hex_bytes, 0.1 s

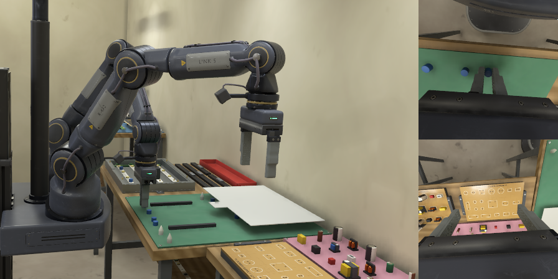R 112 207 1006, 0 100 0, -35 0 94, 110. L -180 442 1480, 0 100 1, -34 -1 94, 14. Base. Camera 465, 1 15 99, 100 -6 0

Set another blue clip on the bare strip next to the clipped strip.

8008008008008008000007FF803778800800800FFF800800800
